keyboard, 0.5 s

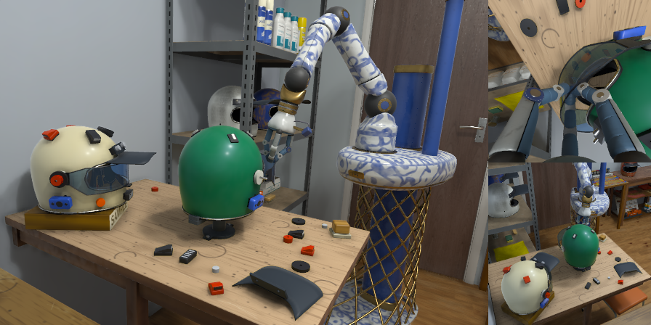R 99 207 1053, -23 97 1, -93 -22 -31, 0, tips 0 -9 146, 5 4 146, -5 4 146. Base. Camera 429, 1 21 98, 100 -5 0

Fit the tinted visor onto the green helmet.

> a10 s8 z25
